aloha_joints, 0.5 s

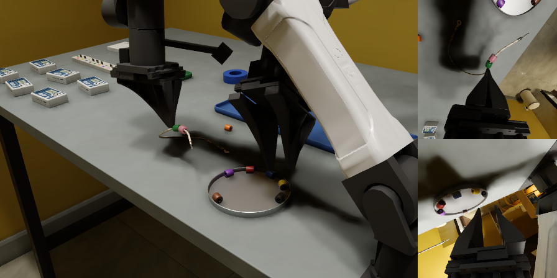R joints 62 53 51 42 56 -16, 253 247 54, -28 67 -68, -95 -10 30, 30. L joints 7 44 55 85 98 17, 455 265 72, -6 15 -99, -16 97 16, 0. Camera -32 698 358, 61 -65 -45, -75 -66 -5
[0.117, 0.774, 0.963, 1.479, 1.713, 0.289, 0.00, 1.082, 0.933, 0.883, 0.729, 0.969, -0.274, 0.40]

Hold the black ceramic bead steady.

[0.117, 0.774, 0.963, 1.479, 1.713, 0.289, 0.00, 1.098, 0.986, 0.863, 0.692, 0.985, -0.275, 0.40]
